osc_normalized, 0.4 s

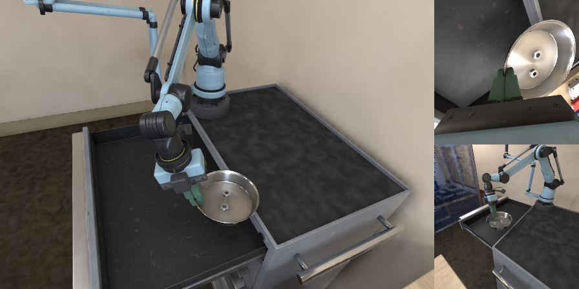R 434 -209 169, 11 30 -95, 32 89 32, 5. Camera 765 -334 630, -68 34 -65, 40 91 6

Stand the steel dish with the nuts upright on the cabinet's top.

[-0.055, 0.562, -0.004, 0.003, -0.002, 0.000, 1.00]
